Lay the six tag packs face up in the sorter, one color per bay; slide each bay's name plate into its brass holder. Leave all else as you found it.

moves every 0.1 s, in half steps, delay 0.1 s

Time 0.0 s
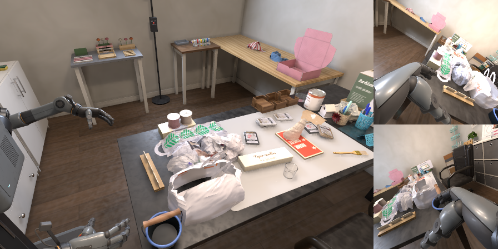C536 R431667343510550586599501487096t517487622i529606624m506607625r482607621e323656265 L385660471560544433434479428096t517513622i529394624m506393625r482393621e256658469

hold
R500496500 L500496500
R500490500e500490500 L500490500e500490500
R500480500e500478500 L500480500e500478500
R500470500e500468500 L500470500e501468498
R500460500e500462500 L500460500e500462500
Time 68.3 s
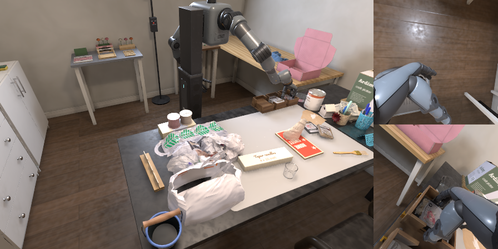C536 R690695602500600500592500538078t517500624i528595625m506595625r486543556e606597551 L553730723586541468529411466096t517513622i529394623m506393625r482393621e475620698

hold
Ri500500501m500503500
Ri500498500
hold
R500496500
R500474500
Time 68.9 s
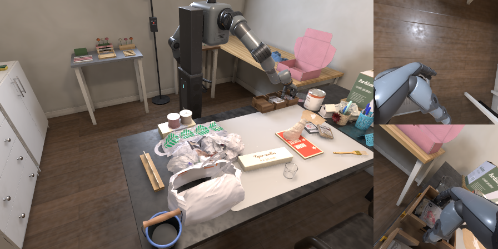C536 R690695602500600500592500538082t516498624i528596625m506599625r486543556e605597551 L553730723586541468529411466096t517513622i529394623m506393625r482393621e475620698

R500446500500500497500
R504412501498500489500t500498500i500501500r500498504
R506388502499500477500t500497500i500502500r500497506
R510378503499500467500r500498507
R513378502500498460500m500499500r500499506e447484471
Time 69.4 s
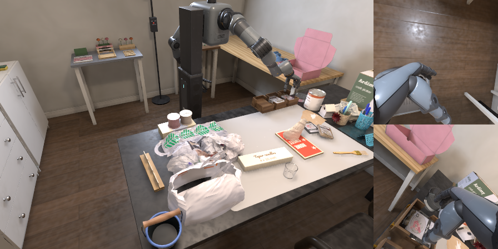C536 R692674602513599499592489538086t516496624i528598625m506599625r487541561e602588545 L553730723586541468529411466096t517513622i529394623m506393625r482393621e475620698

R515384503501498458500r500500505
R516396502500500460500
R513424500500500470500
R507454498500500480500
R503478500
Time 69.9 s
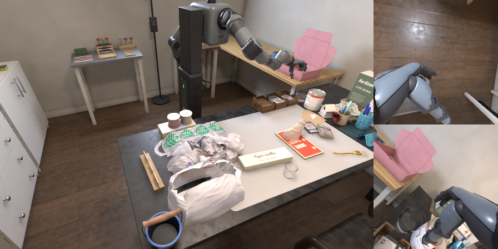C536 R696647602544590499583460539086t516495624i528598625m506598625r487540566e588588539 L553730723586541468529411466096t517513622i529394623m506393625r482393621e475620698

hold
R503500500
hold
hold
hold
B502500497
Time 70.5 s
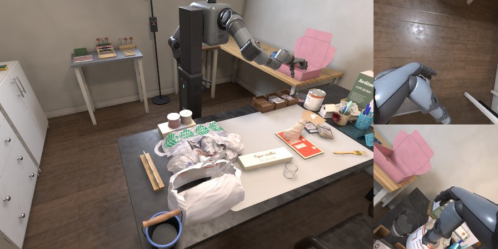C536 R697645602546589499582458538086t516495624i528598625m506598625r487540567e586590540 L553730723586541468529411466096t517513622i529394623m506393625r482393621e475620698

B508500490
B518500478
R503502500500500500500 B528499465
L506502502 B536498454
B544498446
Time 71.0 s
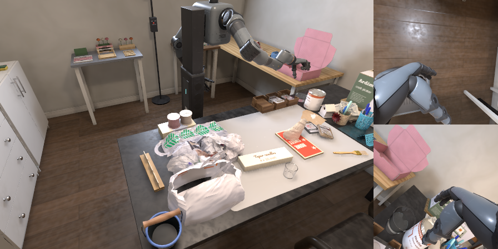C536 R699645595546588496584457533086t516495624i528598625m506598625r487540567e586590540 L563730725584540463527411464096t517513622i529394623m506393625r482393621e485620704

R504502498 L503500499 B551497440
B556497433
R501502498 B560496426
B562496425
B564495422
